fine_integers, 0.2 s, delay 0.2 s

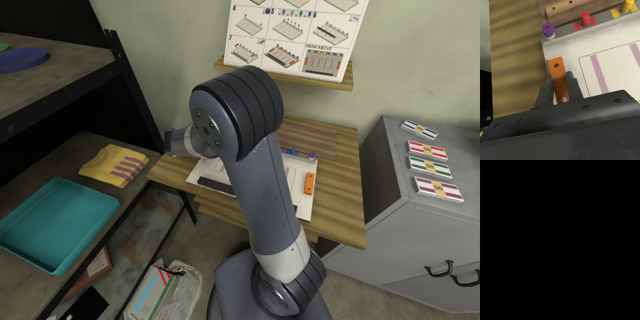R 552 107 64, 54 -40 -75, -59 -81 1, 25. Base. Camera 16 133 601, 63 -18 -76, -28 -96 0
55199,10747,6363,26076,-8458,9910,2497,0,0,0

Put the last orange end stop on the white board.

55339,11923,5616,26175,-8512,9801,47,-3,0,0
